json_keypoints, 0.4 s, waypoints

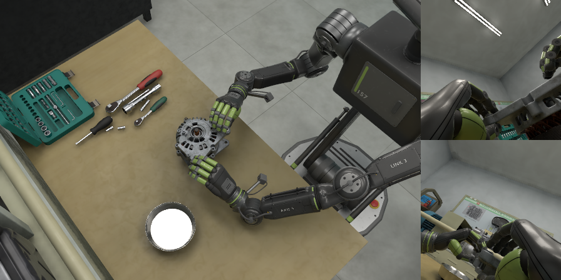R 427 -273 871, 83 42 -35, 32 15 94, 42, tips 15 18 124, 21 75 125, 4 76 125, -12 76 122, -28 78 109. L 562 -241 877, 24 -95 -18, -8 17 -98, 9, tips 16 -34 123, 22 -57 125, 4 -58 124, -12 -54 121, -28 -56 109. Camera 855 181 1968, -30 -37 -88, -76 65 -1
{"right": {"points": [326.8, -323.9, 913.4, 417.0, -277.7, 842.0, 436.8, -268.1, 900.2], "thumb": [14.6, 18.3, 124.1], "index": [21.0, 75.5, 125.3], "middle": [3.7, 75.5, 125.3], "ring": [-12.3, 76.1, 121.9], "little": [-27.7, 77.9, 109.5]}, "left": {"points": [532.8, -126.9, 899.6, 560.9, -238.7, 863.1, 563.1, -243.7, 891.7], "thumb": [15.6, -33.6, 123.2], "index": [22.4, -57.0, 124.9], "middle": [3.7, -58.5, 124.3], "ring": [-12.2, -54.3, 121.4], "little": [-28.1, -56.3, 109.5]}}

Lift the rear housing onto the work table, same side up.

{"right": {"points": [326.7, -324.0, 913.5, 419.0, -276.8, 848.2, 434.6, -269.3, 894.3], "thumb": [14.6, 25.4, 124.2], "index": [20.9, 68.1, 125.3], "middle": [3.7, 68.2, 125.3], "ring": [-12.2, 67.7, 121.9], "little": [-27.7, 71.9, 109.5]}, "left": {"points": [532.9, -126.9, 900.0, 561.5, -239.4, 867.7, 563.0, -242.9, 887.6], "thumb": [21.5, -65.3, 108.2], "index": [20.1, -40.1, 117.2], "middle": [4.5, -47.9, 119.7], "little": [-28.0, -56.2, 109.5]}}
